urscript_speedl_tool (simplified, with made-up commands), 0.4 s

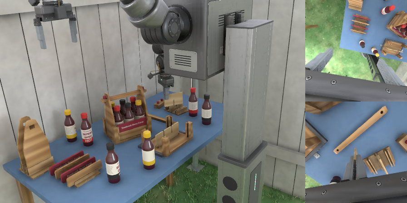R 44 601 1558, 0 100 0, -38 0 92, 4. L -323 169 1004, 0 100 0, 65 0 76, 110. Base. Camera 741, -2 37 93, 100 5 0

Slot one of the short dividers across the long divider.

right: speedl(in_tool([0.179, -0.178, -0.057, 0.01, -0.01, 1.05]), a=5)
right: rq_move(255)
left: speedl(in_tool([0.000, 0.000, 0.000, 0.00, 0.00, 0.00]), a=5)
left: rq_move(0)
set_base([0.000, 0.000, 0.000])
